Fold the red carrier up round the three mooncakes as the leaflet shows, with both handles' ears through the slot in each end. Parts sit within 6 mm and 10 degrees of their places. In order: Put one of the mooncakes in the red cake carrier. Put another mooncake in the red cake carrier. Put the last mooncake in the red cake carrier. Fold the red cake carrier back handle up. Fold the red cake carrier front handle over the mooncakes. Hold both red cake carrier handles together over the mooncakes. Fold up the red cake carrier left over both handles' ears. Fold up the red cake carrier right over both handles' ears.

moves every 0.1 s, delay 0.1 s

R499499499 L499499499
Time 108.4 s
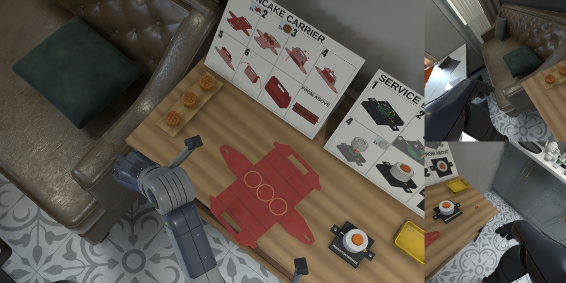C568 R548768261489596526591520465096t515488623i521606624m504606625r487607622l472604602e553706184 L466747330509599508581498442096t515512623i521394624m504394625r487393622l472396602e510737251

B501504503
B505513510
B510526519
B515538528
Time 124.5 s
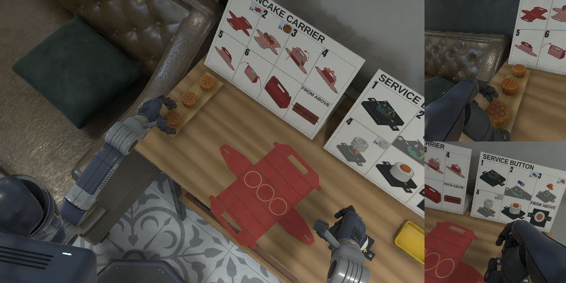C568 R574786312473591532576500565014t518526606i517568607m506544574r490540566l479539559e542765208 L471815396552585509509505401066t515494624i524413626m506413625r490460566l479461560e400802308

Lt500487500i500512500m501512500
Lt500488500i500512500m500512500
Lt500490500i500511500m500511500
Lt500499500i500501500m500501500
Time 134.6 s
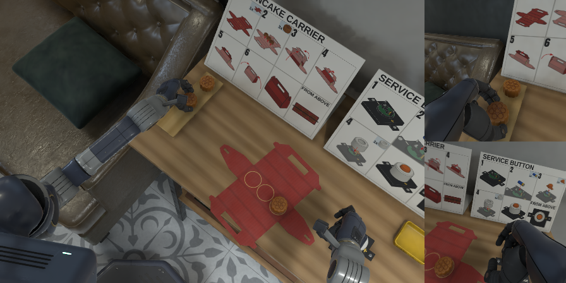C568 R574786312473591532576500565014t518526606i517568607m506544574r490540566l479539559e542765208 L484815412553585509510504401043t515483625i524425626m506425626r490460566l479461559e398794335

L499500499t501497499i499502499m500502498
Lt501492498i499504499m500505498r500500498l500500498
Lt501488498i499505499m500506499r500500497
Lr500500497l501500497
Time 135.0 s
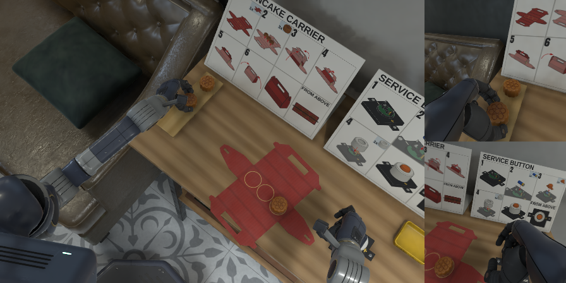C568 R574786312473591532576500565014t518526606i517568607m506544574r490540566l479539559e542765208 L484815412553585509510504401042t515483624i523426625m506426625r490460565l479461558e398794335

Lt500488498i500506499m500506499r500500497
Lr500500497l501499498
Lr500500497l500500498
L499497500
L499486500r500500497l500500498
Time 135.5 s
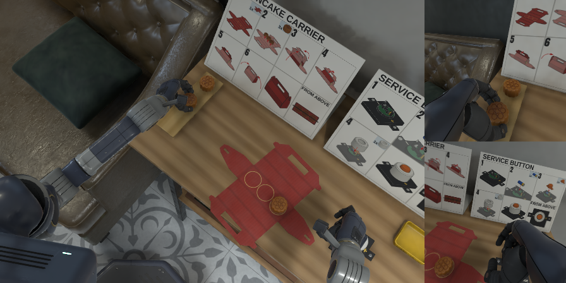C568 R574786312473591532576500565014t518526606i517568607m506544574r490540566l479539559e542765208 L484815412553585509510504401041t515482624i524426625m506426625r490460561l479460555e398794335

L501474498
L507472490500501501500e502493514
L515475480500503500500r499499498l500499498e504494512
L524486468500504500500e508499505
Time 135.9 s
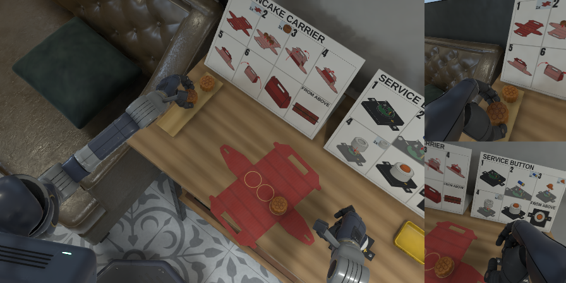C568 R574786312473591532576500565014t518526606i517568607m506544574r490540566l479539559e542765208 L485806411552585509509504401041t515482624i524426625m506426625r491460558l479460553e399792338

L530495461500505500500e512502500
L532500458500506500500r500498499l500499499e513502498
L532501457500506500500e514501499
L532501458500505500500e516500501
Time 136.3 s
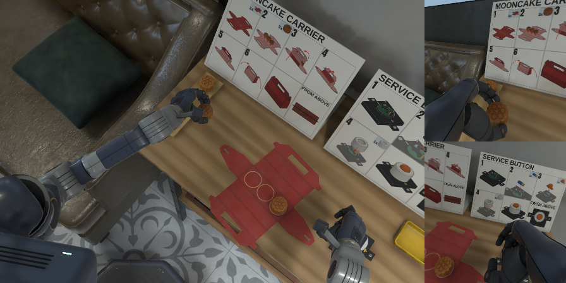C568 R574786312473591532576500565014t518526606i517568607m506544574r490540566l479539559e542765208 L498803395553585505502504400041t515482624i524426625m506426625r490459557l478459551e403793339

L532500458500506500500e518499503
L532500458499506500500e519497505
L532500458499505499500e522496505
L532500458500505499500e524495505
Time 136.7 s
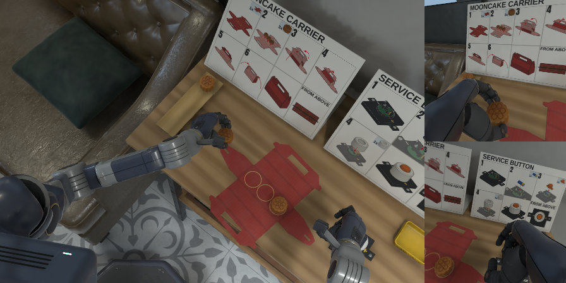C568 R574786312473591532576500565014t518526606i517568607m506544574r490540566l479539559e542765208 L512803376553585500493504400041t515482624i524426625m506426625r490458556l478459551e411792340

L531501458500506500500e526494505
L530502459500506500500e527493504
L529504462500505500500e526493502
L524509469500504500500
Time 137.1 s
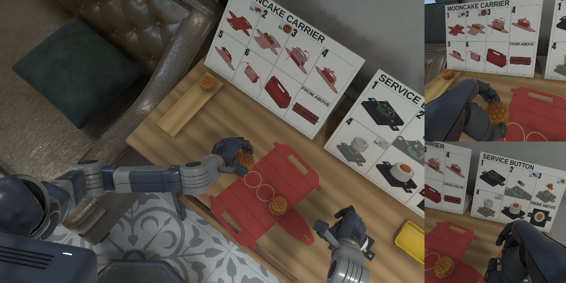C568 R575786312473591532576500565014t518526606i517568607m506544574r490540566l479539559e542765208 L527804357553585495485504401041t515482624i524426625m506426625r490458556l478459551e422790341

L519513476
L514516481
L511515485
L505509492
